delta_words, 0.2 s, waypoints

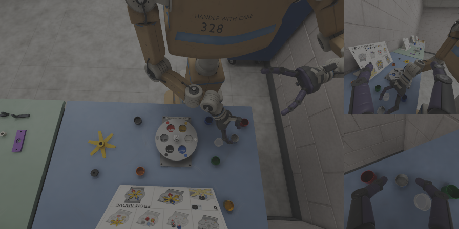R 290 765 188, 60 70 -39, -54 0 -84, 64, tips 0 -41 146, 0 40 147. L 332 481 260, -94 7 -33, -34 -17 93, 126, tips 0 75 146, 0 -74 147. Base. Camera 1630, 0 94 35, 100 0 0

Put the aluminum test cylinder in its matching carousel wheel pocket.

R right 6 down 24 near 5 tipaway 0 close 12t500506500i500494500 L right 0 tipaway 0
